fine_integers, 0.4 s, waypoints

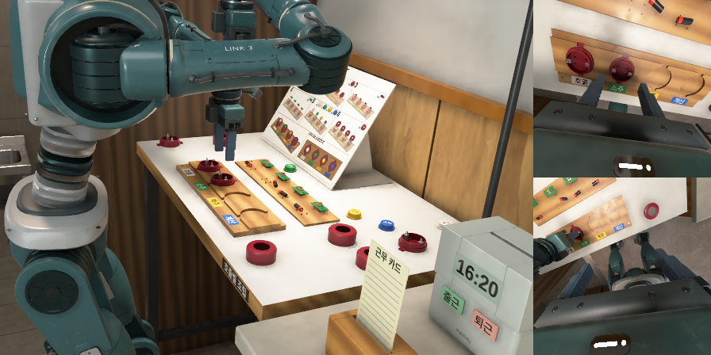R 288 19 331, 0 0 -100, 0 -100 0, 110. L 320 228 97, 1 0 -100, 18 -98 0, 59. Base. Camera 40 -1090 575, 26 89 -37, 96 -26 7
28768,1891,33053,-31416,3,4,11000,31953,22795,9731,31285,2836,97,5889,0,0,0

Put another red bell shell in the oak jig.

28778,1910,33073,-31417,3,4,11000,31957,22792,10631,31306,2867,57,5889,5,5,0
